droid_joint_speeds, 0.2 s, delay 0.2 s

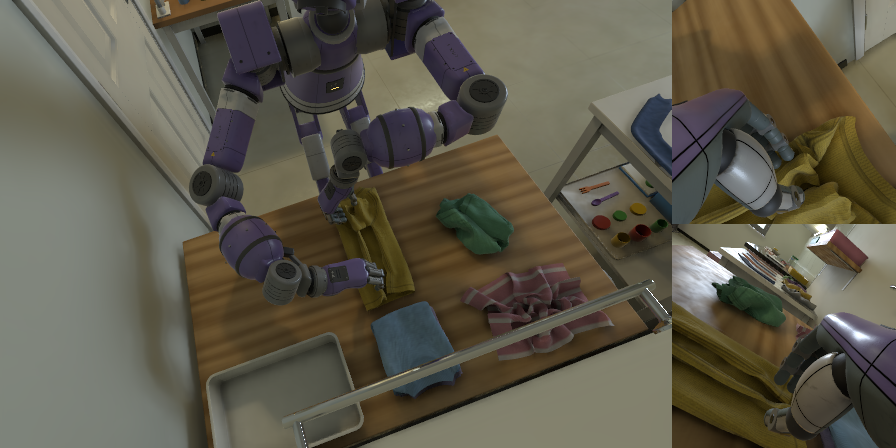R joints 88 39 -56 70 118 -66 -74, 580 -112 51, 4 38 -92, 9 92 38, 25, tips 15 27 124, 21 67 125, 4 67 125, -13 68 122. L joints 116 10 -93 107 79 -74 11, 376 -91 59, -2 39 -92, -7 92 39, 27, tips 15 -26 125, 21 -68 126, 4 -68 125, -13 -69 122. Torso joints 330. Base. Camera 888 -188 872, -50 6 -86, 31 94 -11

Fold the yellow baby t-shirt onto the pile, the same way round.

[0.14, 0.22, -0.25, 0.38, -0.20, 0.40, 0.57, 0.70, 0.000, -0.005, 0.000, 0.000, 0.000, 0.000, 0.000, 0.005, 0.000, 0.000, 0.000, 0.000, 0.02, 0.56, 0.14, 0.17, -0.01, 0.33, 0.03, 0.67, 0.000, 0.007, 0.000, 0.000, -0.005, 0.000, 0.000, -0.005, 0.000, 0.000, 0.000, 0.000, 0.006, 0.000, 0.000, 0.00]
